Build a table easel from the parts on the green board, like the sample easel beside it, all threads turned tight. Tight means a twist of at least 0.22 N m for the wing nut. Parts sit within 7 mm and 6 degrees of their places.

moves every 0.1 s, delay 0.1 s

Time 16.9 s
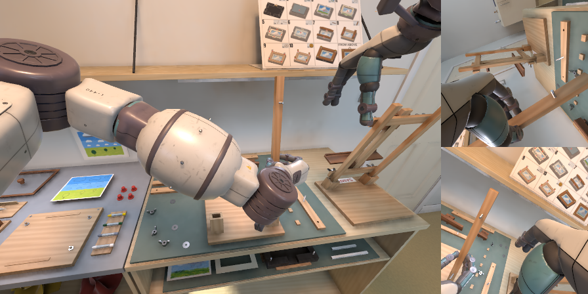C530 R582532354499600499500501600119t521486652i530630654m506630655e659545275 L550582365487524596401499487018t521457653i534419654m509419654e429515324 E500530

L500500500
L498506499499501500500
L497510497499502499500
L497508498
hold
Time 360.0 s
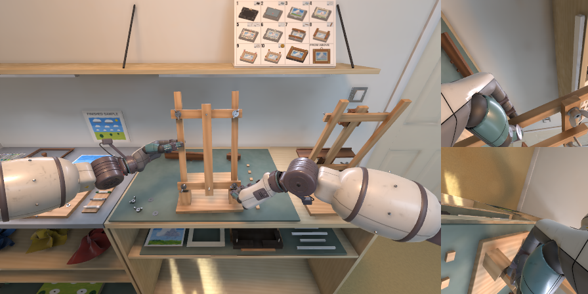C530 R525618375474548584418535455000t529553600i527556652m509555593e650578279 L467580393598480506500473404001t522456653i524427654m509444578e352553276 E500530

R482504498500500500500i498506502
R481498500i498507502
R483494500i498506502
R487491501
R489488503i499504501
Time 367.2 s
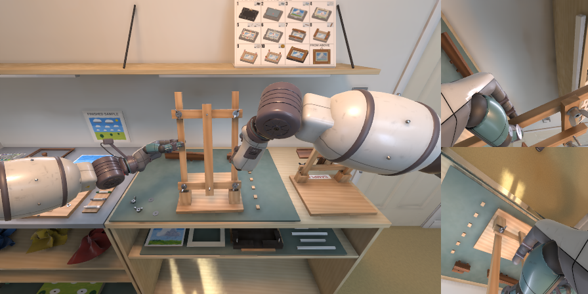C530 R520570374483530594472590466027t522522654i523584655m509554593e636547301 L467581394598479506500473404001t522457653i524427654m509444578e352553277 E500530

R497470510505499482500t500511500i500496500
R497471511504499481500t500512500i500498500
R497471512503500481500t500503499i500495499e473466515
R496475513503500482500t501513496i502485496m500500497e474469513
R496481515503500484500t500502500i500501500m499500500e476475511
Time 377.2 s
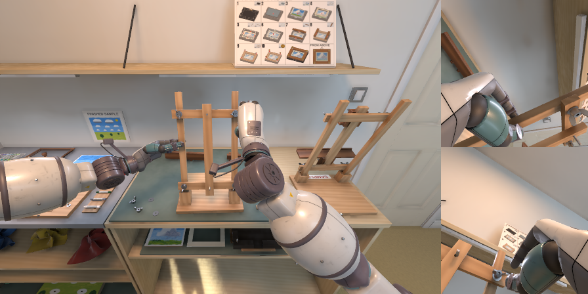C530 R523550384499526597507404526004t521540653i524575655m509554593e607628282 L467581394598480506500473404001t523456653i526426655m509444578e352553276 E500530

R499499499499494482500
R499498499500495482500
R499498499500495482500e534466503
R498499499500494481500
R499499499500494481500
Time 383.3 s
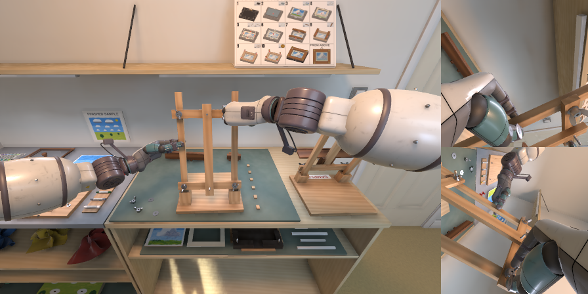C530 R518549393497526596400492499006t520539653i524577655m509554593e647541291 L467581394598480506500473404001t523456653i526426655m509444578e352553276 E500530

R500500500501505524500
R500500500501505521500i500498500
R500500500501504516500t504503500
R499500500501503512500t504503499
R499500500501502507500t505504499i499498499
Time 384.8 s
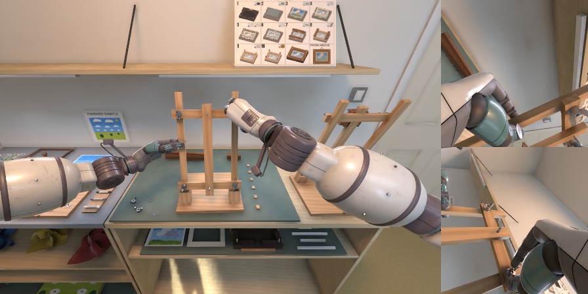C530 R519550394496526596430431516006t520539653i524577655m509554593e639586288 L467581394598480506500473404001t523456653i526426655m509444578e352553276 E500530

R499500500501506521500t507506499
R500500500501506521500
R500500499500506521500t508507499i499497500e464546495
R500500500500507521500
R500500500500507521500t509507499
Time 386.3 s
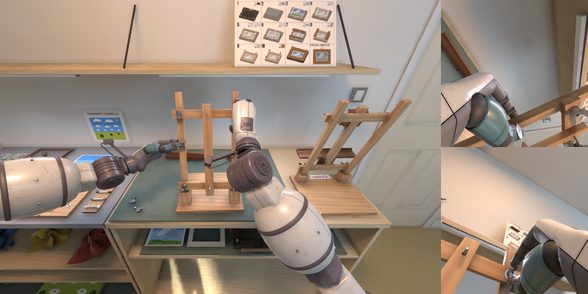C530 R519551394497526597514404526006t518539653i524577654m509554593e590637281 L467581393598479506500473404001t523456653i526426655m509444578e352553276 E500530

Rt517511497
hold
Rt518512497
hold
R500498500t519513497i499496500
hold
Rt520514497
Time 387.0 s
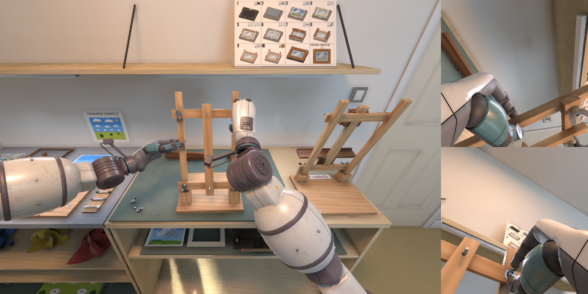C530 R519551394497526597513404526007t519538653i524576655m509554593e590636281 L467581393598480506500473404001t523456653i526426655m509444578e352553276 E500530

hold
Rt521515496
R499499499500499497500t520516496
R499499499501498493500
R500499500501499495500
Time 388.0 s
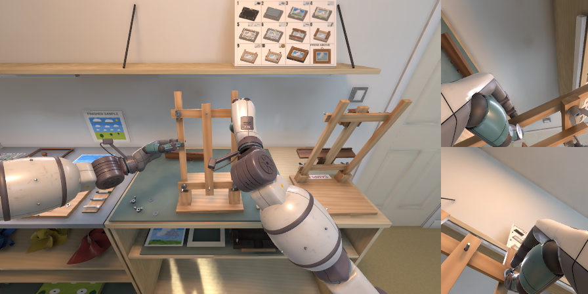C530 R519551394497526597504404526006t523539654i524576655m509554593e595634282 L467581394598479506500473404001t523456653i526426655m509444578e352553276 E500530

hold
Rt516516494i499496498
Rt515516495
R500499499500500499500
R500498497500498493500t515515495
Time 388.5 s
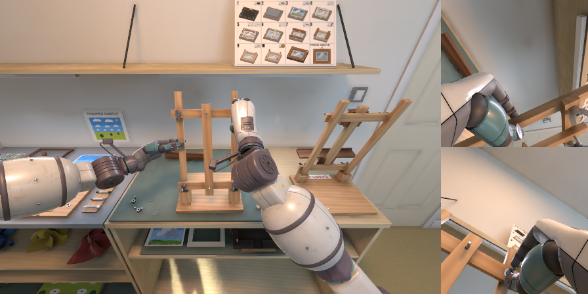C530 R519551394497526597502403526005t523540653i523577655m509554593e596633282 L467581394598480506500473404001t523456653i526426655m509444578e352553276 E500530

R500497495501497487500t514515495
R500497494501496485500
R500497494500495484500t511514495e538472505
R499497494500495484500t509514495e538468506
R499497493500495484500t506513496i499496499e536467505
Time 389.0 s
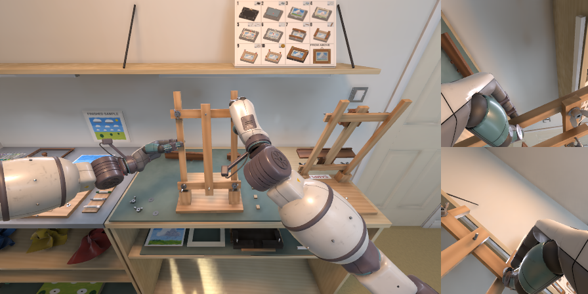C530 R519550392498525597471407524002t530542653i524576654m509554593e615620284 L467581393598479505500473404001t523457654i526427655m509444578e352553276 E500530

R499497493500495484500t504512496e534466504
R500497493500496487500t502510497e530468502
R505495495499497493500t497502499i499500500e521478500
R508492495t496500500i499503501e514487498
R510492495t492492502 Lt502475491i502521492
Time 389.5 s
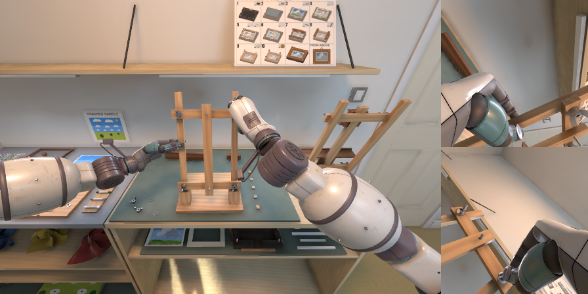C530 R520548389497525597453414521000t531552650i524573654m509554593e627608285 L467581394598479506500473404001t523457653i526427655m509444578e352553276 E500530

R509491496500500500500t492490503
Rt494491502i500501500
hold
hold
hold
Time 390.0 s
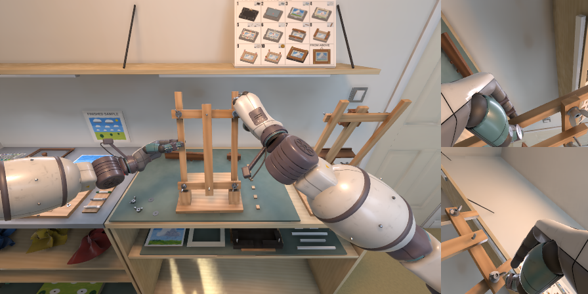C530 R523545387497525597453414521004t522541653i524576655m509554593e631605284 L467581394598479506500473404001t523457653i524427655m509444578e352553276 E500530

hold
hold
R501501500
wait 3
R501500495500499496500
R502501489501497491500
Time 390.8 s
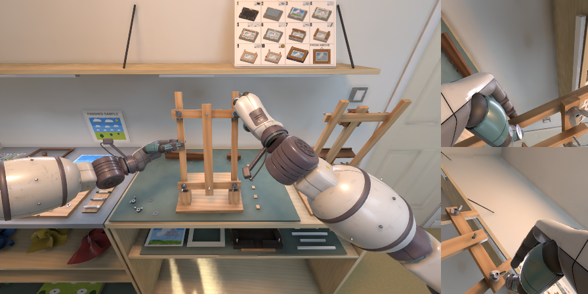C530 R523545387497525597453414521004t522540653i524576655m509554593e631605284 L467581394598479506500473404001t523457653i524427655m509444578e352553276 E500530

R504505486502495486500
R505511487501493483500
R505515491501493482500
R505517494501493482500e530464487
R504518495501493482500e526463489
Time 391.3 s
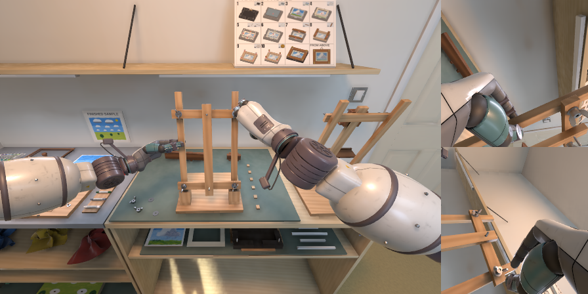C530 R525549381495524597432428514004t522540653i524576655m509554593e644593278 L467581394598479506500473404001t523456653i524426655m509444578e352553277 E500530

R504518496501493482500e522464490
R503518497501494482500e519465492
R502518497501494481500
R501517497501494481500
R500516497501494482500
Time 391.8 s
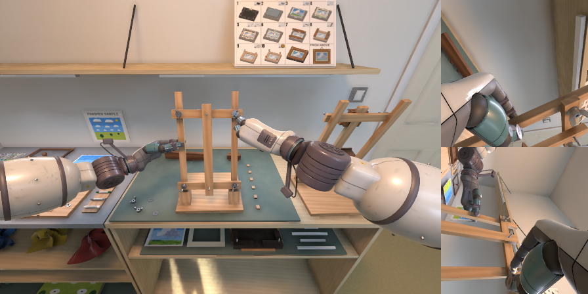C530 R526558379492522597411455503004t522540653i524576655m509554593e655575274 L467581394598479506500473404001t523456653i524426655m509444578e352553276 E500530

R500516496501494482500
R499516496501495481500
R499515497501495481500
R497515496501495482500
R497515496501495482500
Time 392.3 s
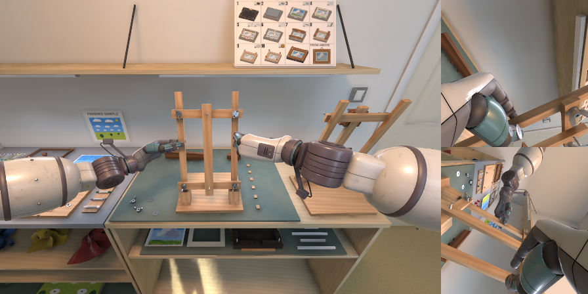C530 R526566377490521597401488492004t522540653i524576655m509554593e658558274 L467581394598479506500473404001t523456653i524426655m509444578e352553276 E500530

R497515496501495481500e496464509
R497515496501496481500e493463511
R496515495501496481500
R496515495501496481500
R496515495501496481500
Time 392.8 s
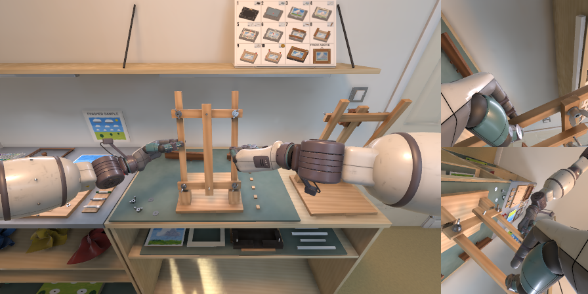C530 R524574375489520597404522484004t522540653i524576655m509554593e657541278 L467581394598479506500473404001t523456653i524426655m509444578e352553276 E500530

R496515495501496481500
R496515495501496481500
R496516495501497481500
R496517495501497481500
R496517495500497481500e480475518
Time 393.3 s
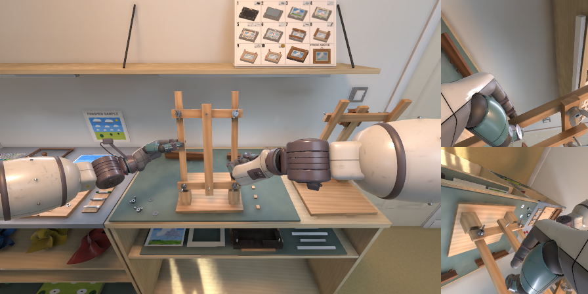C530 R522583372489520597419554479004t522540653i524576655m509554593e650529285 L467581394598479506500473404001t523456653i524426655m509444578e352553276 E500530

R496516495500497481500e477474518 Le500498500
R496517495501497481500e476477519
R497520494501497481500e476482519
R497517495501497481500e474481519 Lt501476491
R497520495500498481500e471483521
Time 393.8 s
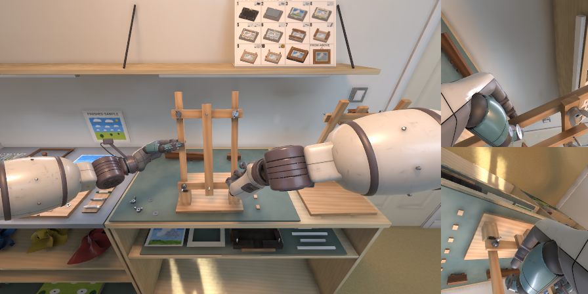C530 R520592369489521597444579477004t522540653i524576655m509554593e639518295 L467581394598479506500473404001t523456653i524426655m509444578e352553277 E500530

R497520495500498481500e469483521
R497520495500498481500e467484521
R498522495501497481500e465487521
R499522496501497481500e464492521
R499522498500498481500e470505521
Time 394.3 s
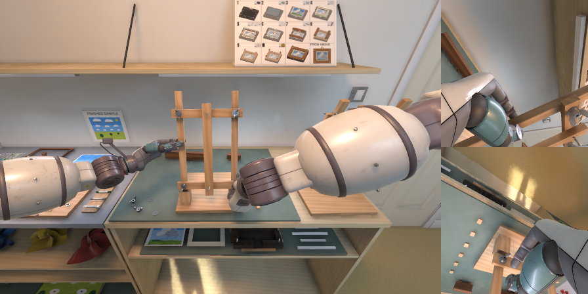C530 R519603366492523597476594476004t522540653i524576655m509554593e622510305 L467580394598479506500473404001t522456653i524426655m509444578e352553276 E500530

R499522500499498481500e470514521
R500520504500498482500e471507518
R499515508500498485500e473507515
R499513508500499488500e483513512
R499503511501500492500e491510508
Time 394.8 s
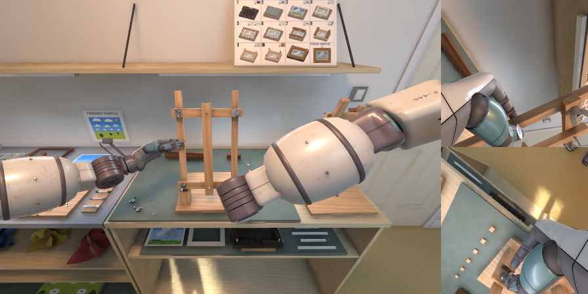C530 R518614366495525597509596475004t522540653i524576655m509554593e607513315 L467581393598479506500473404001t524457653i524427655m509444578e352553276 E500530

R501506505499500496500
hold
hold
hold
R498503504
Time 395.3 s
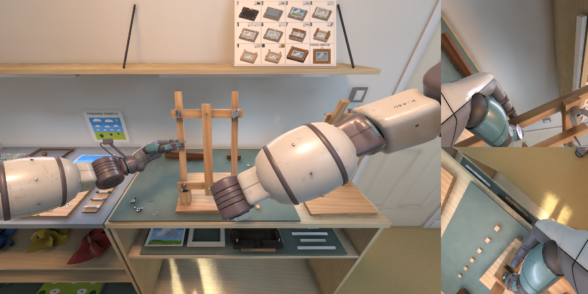C530 R518616369496526597516596475004t522540653i524576655m509554593e605516317 L467581394598480506500473404001t523456653i524426655m509444578e352553276 E500530

R496505508
R497505512
R499504513
R500503509
R500501503
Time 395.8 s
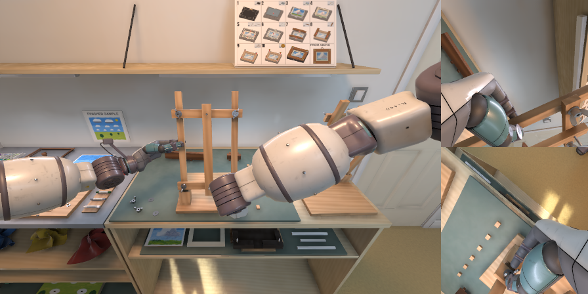C530 R517618374496526597516596475004t522540653i524576655m509554593e603518318 L467581394598480506500473404001t523456653i524426655m509444578e352553276 E500530

Lt500476491
hold
R500500500500501502500
R500500500500504512500
R500500500500506523500
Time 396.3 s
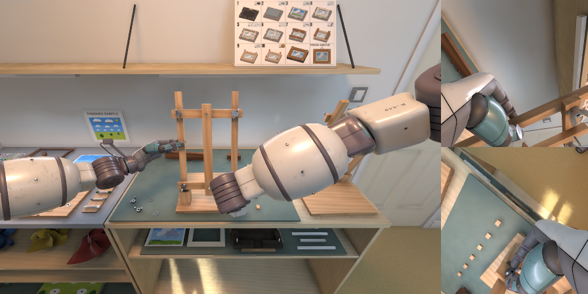C530 R517618375496525597513596475004t522540653i524576655m509554593e604518318 L467581394598480506500473404001t523456653i524426655m509444578e352553276 E500530

R502500500499507528500
R502499499499507529500
R501499500499506529500e542528478
R500500500500506529500t501502500i500498500m500500499
R501500499500507529500t502506499i501494499m500500497
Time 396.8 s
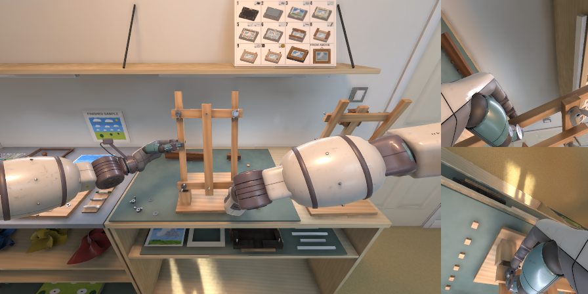C530 R517617375497526597462589475005t520540653i524576655m509554593e624531310 L467581394598480506500473404001t523456653i524426655m509444578e352553276 E500530

R501500500499507530500t502509498i501491497m500499496
R501500500499506530500t502507498i501494498m500499496
R501500499500506529500t501504499i500497499m500500496 Lt499476491i504522491
R501500499500507529500i500499500m500500496
R501500500500507529500t501503500m500500496
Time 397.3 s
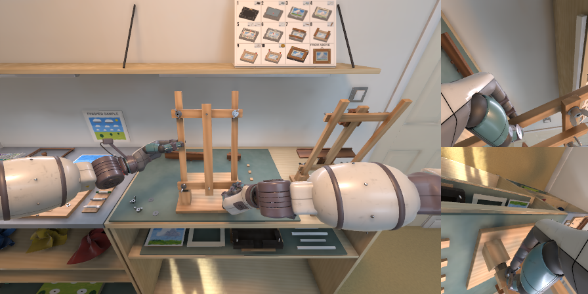C530 R518617375497526596420557482001t520542652i524573654m509554588e641552296 L467581394598480506500473404001t523456653i524426655m509444578e352553276 E500530

R501501500501506526500t501502500m500500497
R501501499501504522500t502501500i500499500m500501498
R500501499501503518500m500501501
R500501500501503513500t502500500i500500501m500500502
R500501500501502508500m500500503
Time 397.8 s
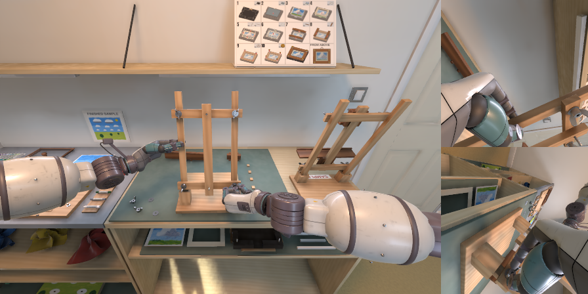C530 R519618375497526596402519491002t520541653i524574655m509555585e649576282 L467581394598480506500473404001t523456653i524426655m509444578e352553276 E500530

Rm500500503
Ri500500499m500500503
Rt502500500
R500500500500501501500m500500502e500500500
R500500500500504511500e500512493
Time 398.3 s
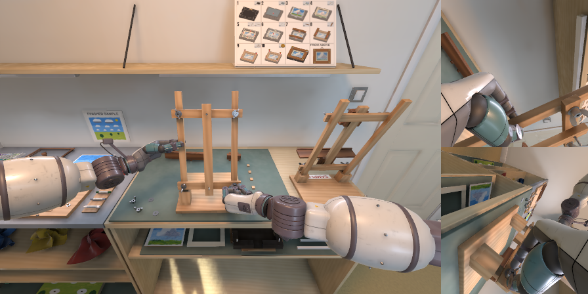C530 R519618375496525597402516492003t520541653i524574655m509554589e649578281 L467581394598480506500473404001t523456653i524426655m509444578e352553276 E500530

R500500500500507521500e500528484
R501501499500507524500m500500501e499536479
R501500499500506524500e497540477
R500500499500506524500
R500501499501506523500
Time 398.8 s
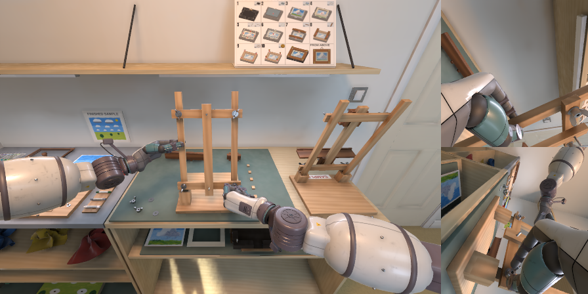C530 R519618375498526596402480503004t520541653i524575655m509554591e649591273 L467581394598480506500473404001t523456653i524426655m509444578e352553276 E500530

R500501499501506524500
R499500500501507525500e478557466
R500500500501507526500
R500500500501508527500
R500501499501508528500t501502500m500500499e460559463
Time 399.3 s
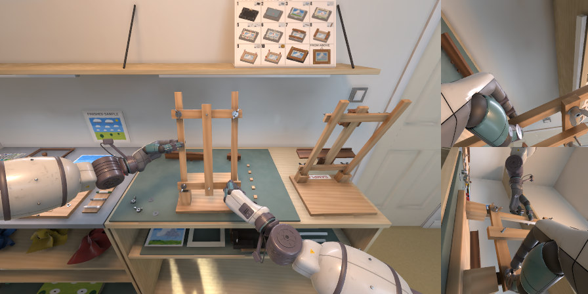C530 R520619375497527596422440515004t521540653i524575655m509554591e640619257 L467581394598480506500473404001t522456653i524426655m509444578e352553276 E500530

R500501499501508528500
R500501500501508527500 Lt498476491
R500500500501507524500
R500500500501506521500e466526482
R500499500501505516500
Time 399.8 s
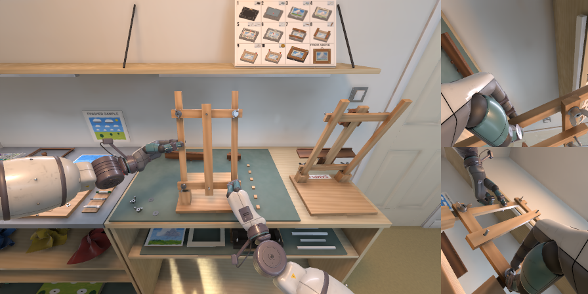C530 R520620375498526597460411523004t520541653i524575655m509555590e619643241 L467581394598480506500473404001t522456653i524426655m509444578e352553276 E500530

R499499500501504512500t501500500
Rm500500501
R500500500500501502500
hold
hold
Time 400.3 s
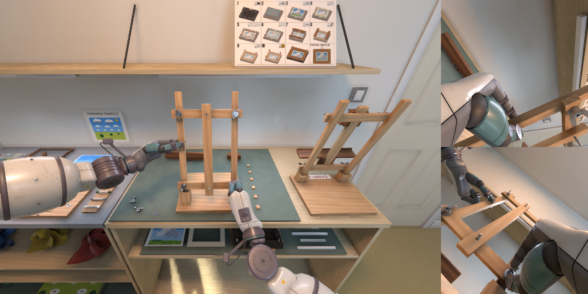C530 R520620375498525597474407524005t520540653i524575655m509554591e611649237 L467581394598480506500473404001t522456653i524426655m509444578e352553276 E500530

R500500500499503511500
R501501500498505521500
R500501500498506523500
R500500500499506520500
R500501500500505516500
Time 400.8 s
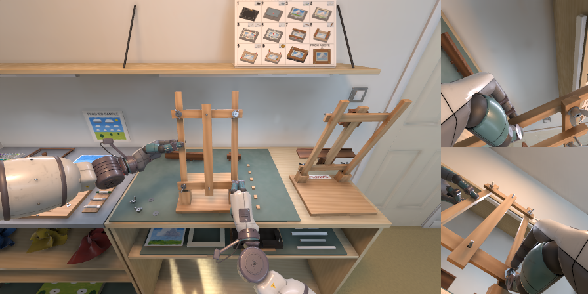C530 R520620375497527596501404527005t520540653i524575655m509554591e601654234 L467581394598480506500473404001t522456653i524426655m509444578e352553277 E500530

R500500500500504512500e482506498
R500500500
R500500501500501502500
hold
hold
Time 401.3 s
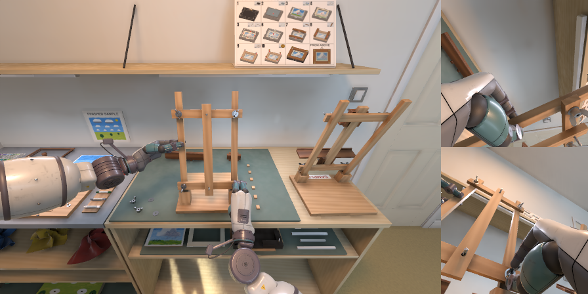C530 R520620375498527596516405527005t520540653i524575655m509555591e593657232 L467581394598480506500473404001t522456653i524426655m509444578e352553277 E500530

R500500500500496485500
R500500499500493472500
R502499496501494479500
R501498493500497492500i500501500m500500502
R499497490
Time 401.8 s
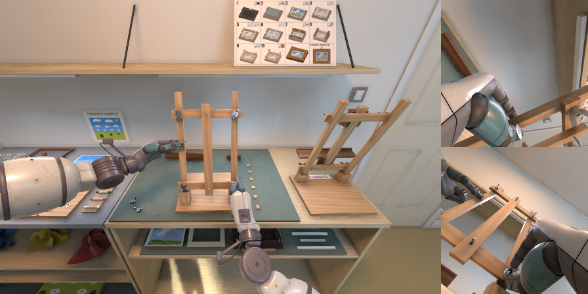C530 R520620374498527596489404526004t521540653i524575655m509554591e603653234 L467581394598480506500473404001t522456653i524426655m509444578e352553276 E500530

R500497490
R505496492
R510495494e512496496
R512495494e514495496
R510495494
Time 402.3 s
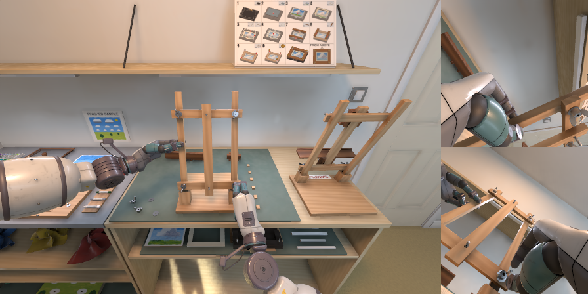C530 R523618370498527596488404527004t521541653i524576655m509554593e607652231 L467581394598480506500473404001t522456653i524426655m509444578e352553276 E500530

R506497497
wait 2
R500500500
hold
R500500499500499497500 Lt497477491i504523491
R500499499500498493500
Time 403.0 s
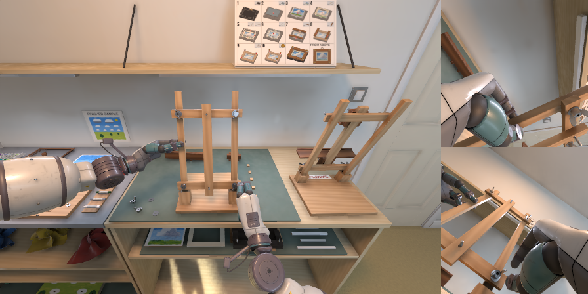C530 R525617368498527596488404527004t521541653i524576655m509554593e610651230 L467581394598480506500473404001t522456653i524426655m509444578e352553276 E500530

R500499499500496489500
R500499498500495485500
R500499498500494483500e532477512
R500498498500494482500
R500498498500494482500
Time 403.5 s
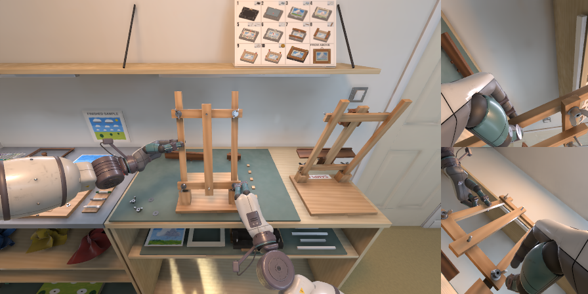C530 R525616368497527596466409525004t521541653i524576655m509554593e621644233 L467581394598480506500473404001t522456653i524426655m509444578e352553276 E500530

R499499498500494482500
R499498499500494483500e532467521
R499498499499494483500
R500498499499493482500
R500499499500493482500
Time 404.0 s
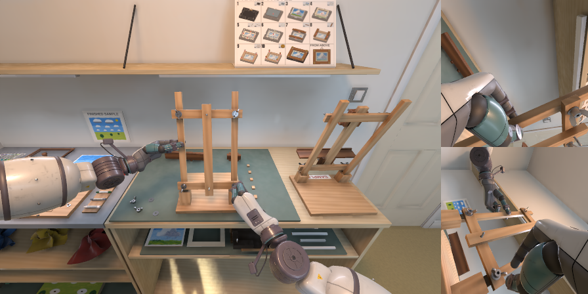C530 R524615367497528596436426519004t521541653i524576655m509554593e637629243 L467581394598480506500473404001t522456653i524426655m509444578e352553277 E500530

R500499499500494483500
R500499499500494483500
R499499499500494482500
R499499500500494482500e519456525
R500499500500494482500
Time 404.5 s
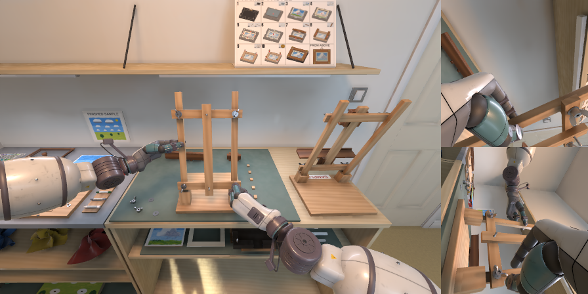C530 R524614366495528596414450510004t521541653i524576655m509554593e649609254 L467581394598479506500473404001t522456653i524426655m509444578e352553277 E500530

R500499499500494483500
R499500499500494483500
R499500499500494482500
R499499500500494482500
R500499500500494482500e504457522
